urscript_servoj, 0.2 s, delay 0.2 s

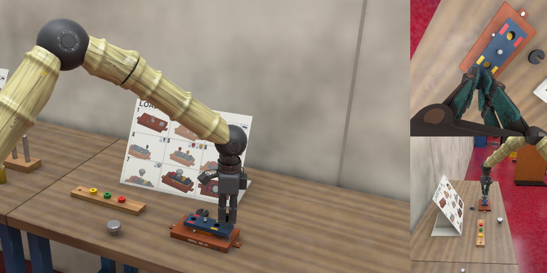R joints 141 21 -56 92 27 -52 15, 514 -817 93, 0 0 -100, 100 4 0, 11. Torso joints 550. Base. Camera -684 -875 875, 91 10 -41, 11 -99 2
servoj([2.4689, 0.3742, -0.9711, 1.6102, 0.4689, -0.9062, 0.2558])
rq_move(231)
set_torso([0.550])
set_base([0.000, 0.000, 0.0000])

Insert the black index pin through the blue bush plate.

servoj([2.4550, 0.3886, -0.9552, 1.6162, 0.4745, -0.8788, 0.2521])
rq_move(255)
